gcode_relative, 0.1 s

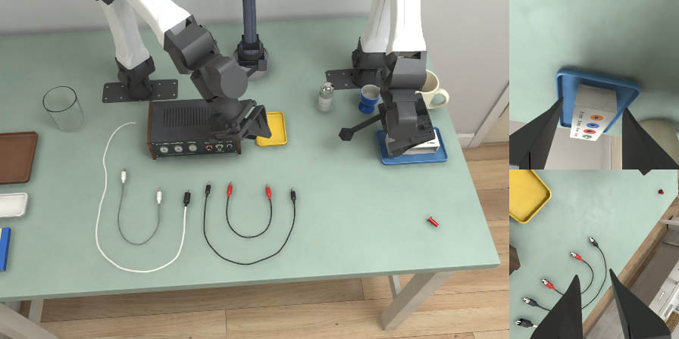R 327 2 149, 39 44 -81, 36 74 57, 38. L 291 322 35, -1 43 -90, -100 -1 1, 75. Camera 926 -44 998, -51 3 -86, 7 100 -1

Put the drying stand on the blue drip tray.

T1 G91 G1 X0.0 Y0.0 Z0.0 A0.0 B0.0 C0.0 S38.3
T2 G91 G1 X0.5 Y-3.5 Z12.4 A0.1 B-0.1 C0.0 S75.0
